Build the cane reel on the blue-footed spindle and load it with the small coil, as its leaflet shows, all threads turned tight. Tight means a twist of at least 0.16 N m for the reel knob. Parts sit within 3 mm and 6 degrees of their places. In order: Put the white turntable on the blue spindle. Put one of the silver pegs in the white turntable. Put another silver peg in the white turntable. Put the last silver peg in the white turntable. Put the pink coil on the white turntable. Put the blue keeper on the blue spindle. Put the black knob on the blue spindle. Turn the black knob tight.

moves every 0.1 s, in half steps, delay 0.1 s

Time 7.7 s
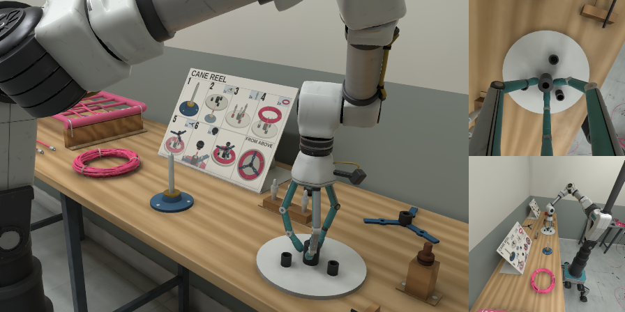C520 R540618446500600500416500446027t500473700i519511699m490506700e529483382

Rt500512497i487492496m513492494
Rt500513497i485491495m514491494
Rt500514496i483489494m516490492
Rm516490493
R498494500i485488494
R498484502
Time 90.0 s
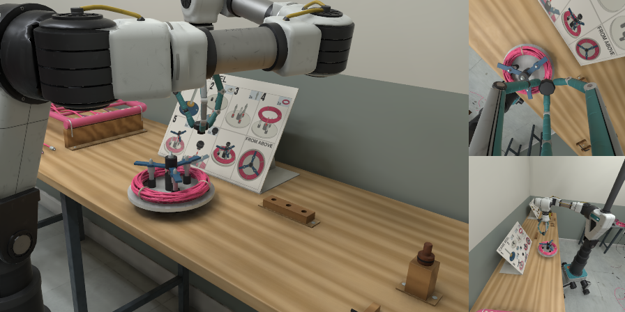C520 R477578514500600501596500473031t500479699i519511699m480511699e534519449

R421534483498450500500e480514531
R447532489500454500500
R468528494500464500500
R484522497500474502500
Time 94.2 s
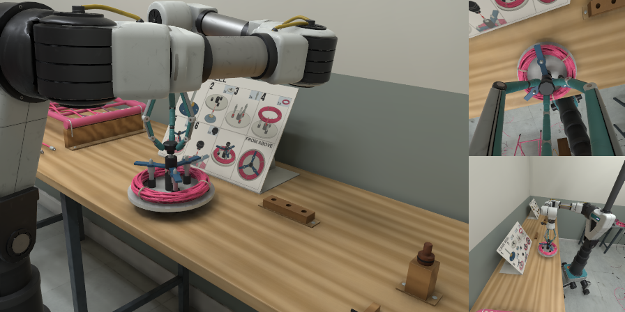C520 R464589511499600500487500401031t500478699i518511699m480511699e531525453

R500500496498642500500
R498498496498642500500
R498498496498640500500
R498500496500640500500e500498498
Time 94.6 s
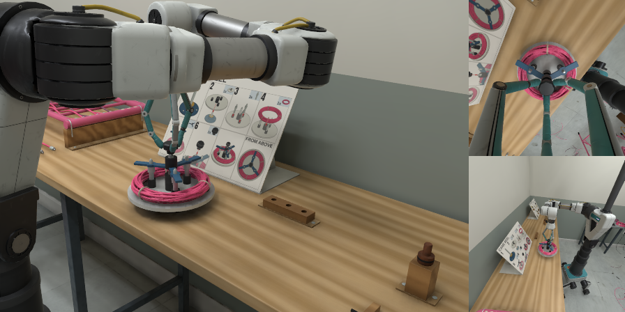C520 R464589511499600500429500430031t500479699i518511699m480511699e531525453

R498500496500640498500
R498498496500642500500
R496498496498640500500
R496500498500628500500
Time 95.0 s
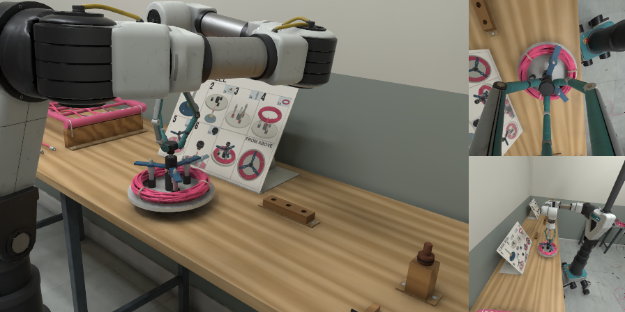C520 R464589511500600501400500507030t500479699i518511699m480512699e531525453

R496500498498608500500t500509498i487492496m514492495
R498500498500560500500t500504499i494496498m506496498
R498500498500500500500t500499500i499500500m499500500
R500500498500438500500t500499500i501501500
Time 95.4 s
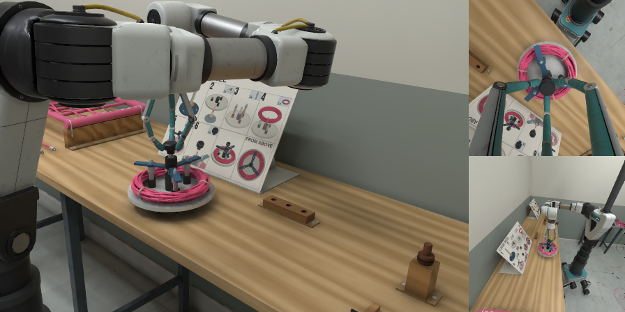C520 R464589510500600500412500547032t500479699i519512699m479512699e531526453

R500498498500392500500t500498500m499500500
R500498500500364500500t500498500i502500500m499501500
R498498500500352500500t500496500i503501500m498502500
R496498500500348498500t500494500i506502500m495504500e502492498
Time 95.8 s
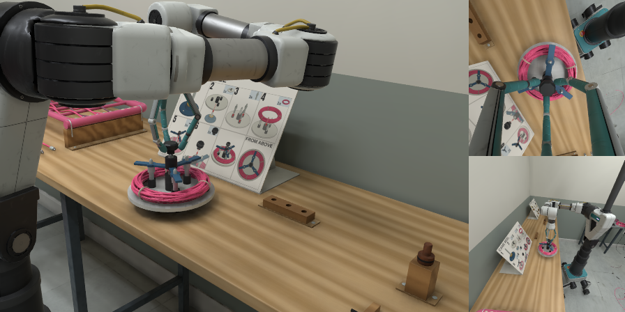C520 R465589510499600500401499486038t500476699i521513700m477513699e531526452

R496498500500346498500m496503500
R498498500500344498500m499501500
R498498502500344500500
R498498502500344500500
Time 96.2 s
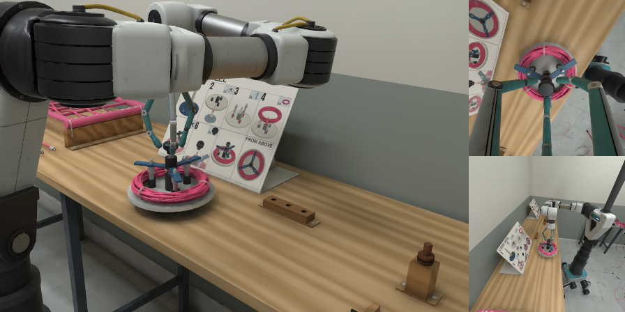C520 R464589510500600500435500424047t500471699i526515700m473515699e531525453

R496498502500346500500
R496496500500346500500
R496498500500346500500t500499501
R496498500500344500500
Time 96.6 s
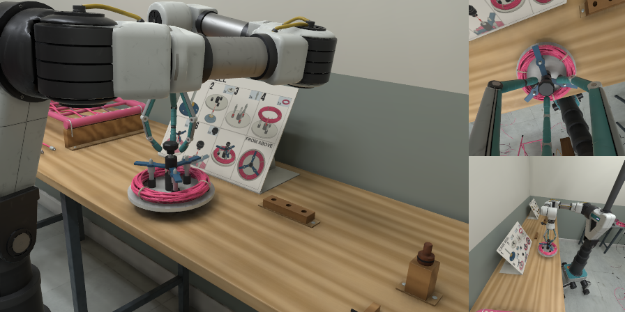C520 R464589511500600500512500401047t500471699i526515700m474515699e531525453

R496498500500344500500
R496498500500344500500e502494498
R496498500500344500500
R496498500500344500500
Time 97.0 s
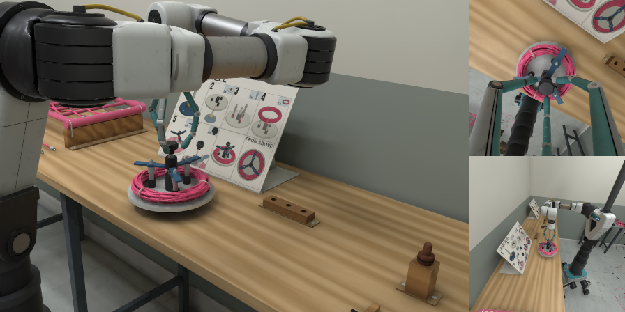C520 R464589511500600500587500451047t500470700i526515700m474515699e531524453

R494498500500346500500
R494498498500346500500
R496498498500346500500
R496498498500344500500
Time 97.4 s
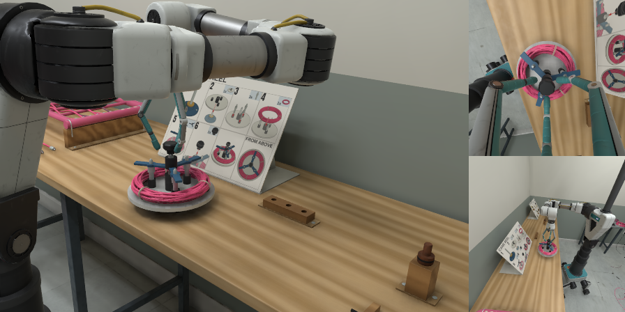C520 R464589511500600500598500521047t500470700i526515700m474515699e531524454

R498498498500344500500
R496498498500344500500e504496494
R498498498500346500500
R498498498500346500500
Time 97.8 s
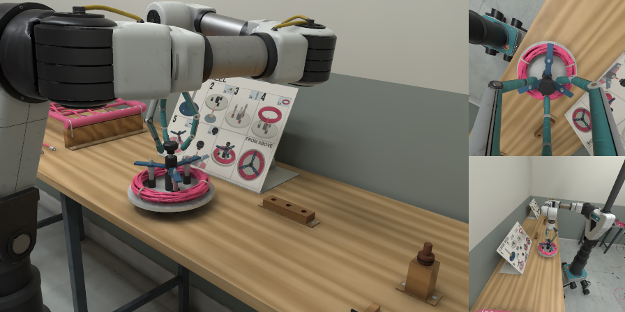C520 R464589511500600500541500591047t500470700i526515700m474515699e531524453

R498498498500346500500t500502500i499499500
R498498498500358500500t500506500i495497500m504498501
R498498498500378500500t500506500
R498498498500414500500t500506500i495498500m504497500
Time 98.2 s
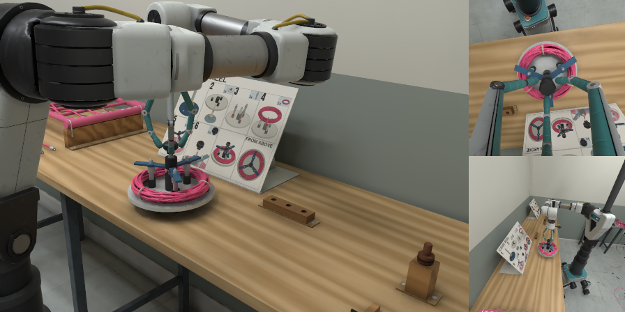C520 R464589510500600500473500596041t500474700i523513700m476514700e531524453

Rt500506500i495498500m505497500
Rt500506500i495497500m505497500
Rt500502499i499498499m502499499
R496498500500498498500t500506497i493494497m508496497
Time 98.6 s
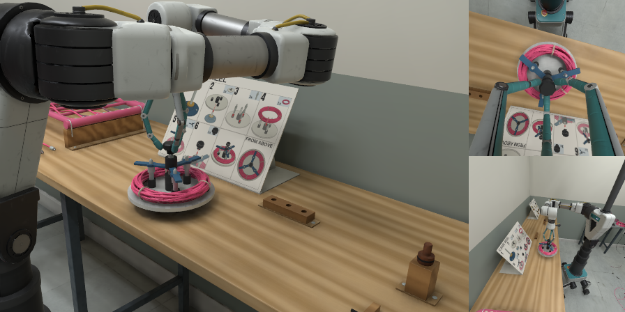C520 R464589510499600500447500585033t500479700i520513700m479512700e531524453

Rt500511496i487491495m514493495
Rt500510497i488492496m512494496
hold
hold
R496496500500526500500t500509498
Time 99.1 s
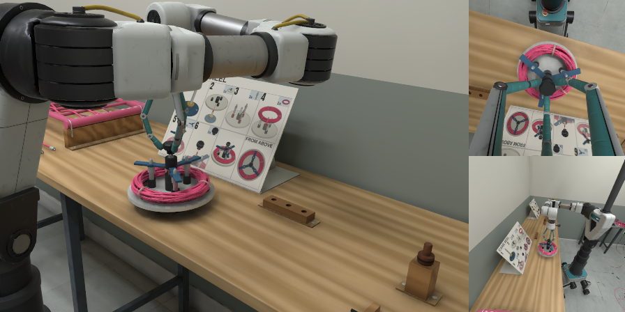C520 R464589510500600500447500585031t500480699i519512699m480511699e531524453

R496496500500556500500
R496496500500594500500e502496496
R496498500500622500500
R496498500500642500500
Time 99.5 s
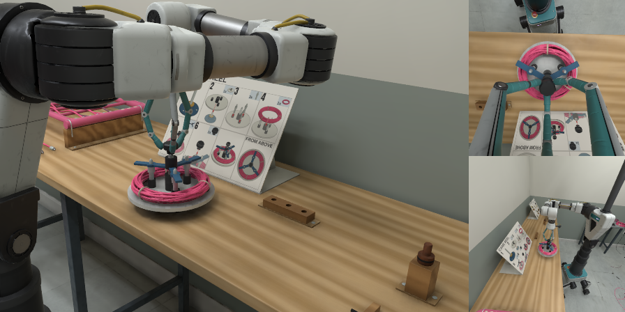C520 R464589510500600500475500597031t500480699i520511699m481512699e531524453

R496498502500652500500
R498498502500654500500t500510497i487494496m511492496
R498498502500656500500
R498496502500656500500i486494496m511492497
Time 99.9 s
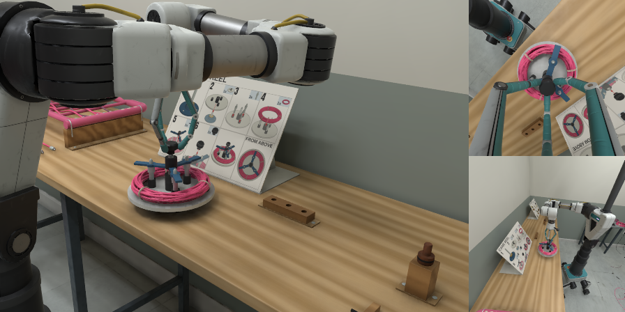C520 R464589511500600500551500586031t500479699i520511699m481512699e531524453

R500496502500656500500t500512496i485493495m512491496e504498494
R500496500500656498500t500513496i483492494m514490495
R500498500500654498500t500514496
R500496500500654498500i484492495m515491495
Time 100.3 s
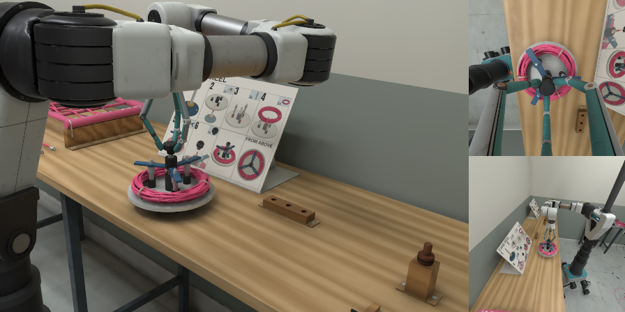C520 R464589511500600500600500510031t500479699i519511699m480511699e531524453

R502496500500654500500
R502496498500656500500
R502498498500656500500
R500498498500656498500
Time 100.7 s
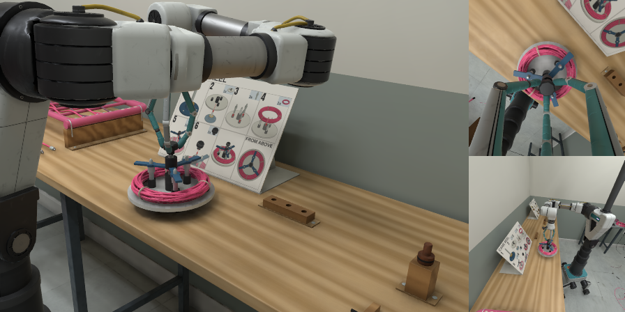C520 R464589511499600500575500433031t500479699i518511699m480511699e531525453

R500498496500656498500
R500496496500656498500e502496496
R500496496500656500500
R500496496500656500500
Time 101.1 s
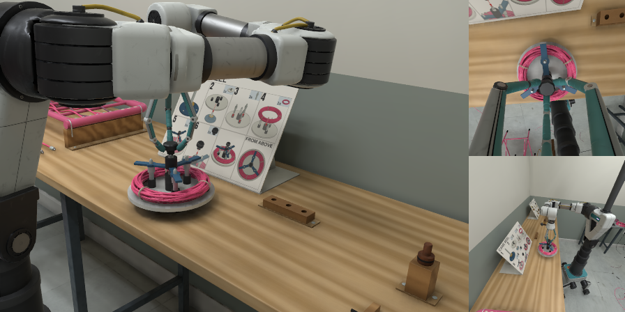C520 R464589511500600500501500400031t500479699i518511699m480511699e531525453

R498498496500656500500
R498498496500656500500
R498498496500656500500
R498496496500654500500
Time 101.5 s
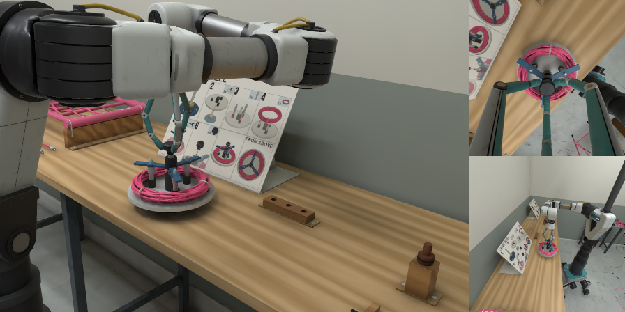C520 R464589511500600501427500432031t500480699i518511699m480511699e531525453

R496496496498654500500t500511497i487493496m514492495e502500498
R496498496498654500500t500512496i486492495m515490494
R496498496500652500500t500513496i485491495m516490494
R496496498500636500500
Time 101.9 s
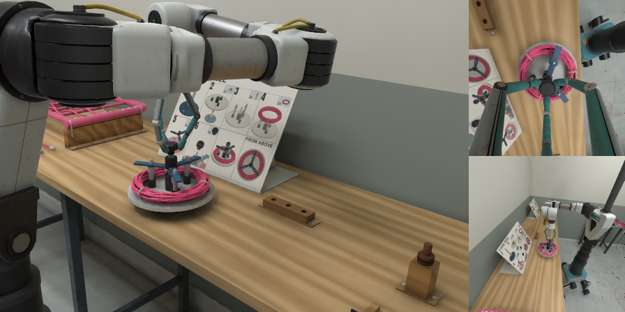C520 R464589511500600500400500497031t500480699i518512699m480511699e531526453

R496496498500608500500t500509497i489493496m512492496
R496496498500548500500t500503499i496498499m504497499
R498496500500486500500t500499500i501500500m499500500
R498496500500424500500t500499500i501501500m499500500
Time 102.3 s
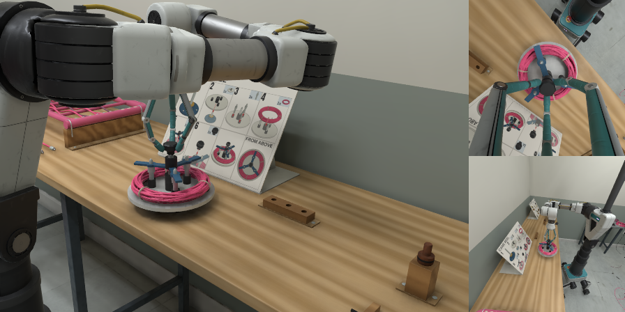C520 R464589510500600500412500547032t500479699i519512699m479512699e531526453

R498498500500384500500t500498500i501501500m499501500
R498498500500360500500t500498500i502501500m498502500
R498498500500350500500t500494500i505502500m496503500e502492498
R498498500500346498500t500494500
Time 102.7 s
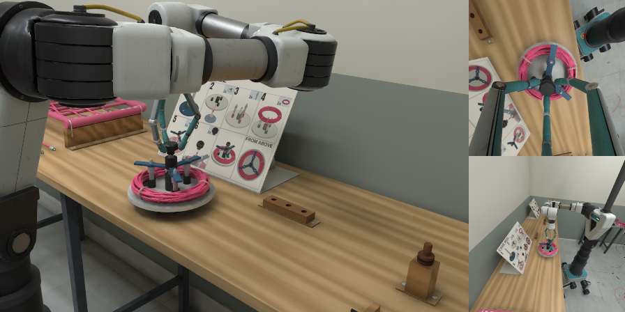C520 R464589510499600500402499480040t500475699i522514700m476514700e531526453

R498498500500346498500t500495500i504501500m498501500
R496498502500344500500
R496498502500344500500
R496498502500344500500
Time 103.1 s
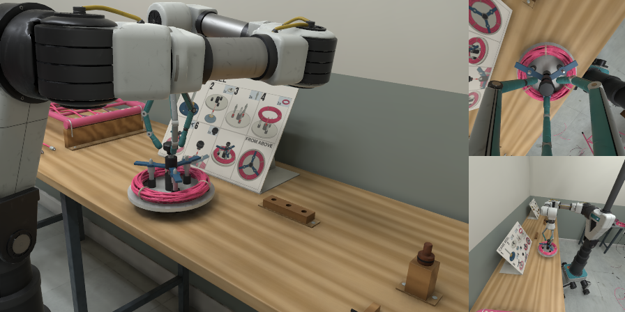C520 R464589511500600500440500420047t500471699i526515700m474515700e531525453

R496498500500344500500
R496498500500346500500
R496498500500346500500
R496498500500346500500e502494496
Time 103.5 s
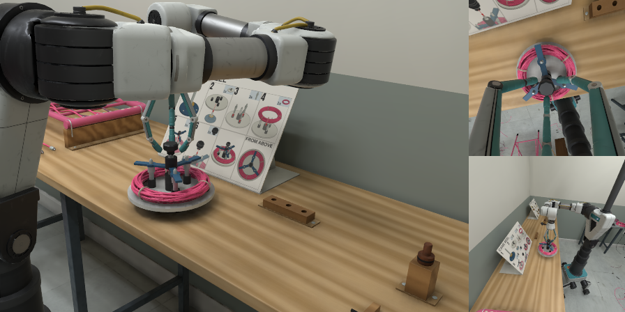C520 R464589511500600500518500402047t500471699i526515700m474515700e531525453

R496498500500344500500
R496498498500344500500
R496498498500344500500
R496498498500344500500
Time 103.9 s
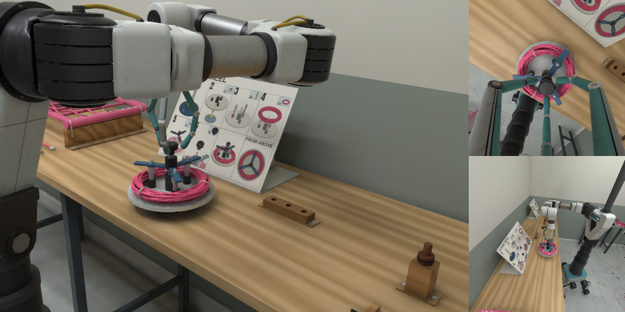C520 R464589511500600500590500456047t500471699i526515700m474515700e531524453

R496498498500346500500
R496498498500346500500
R496498498500346500500
R498498498500344500500
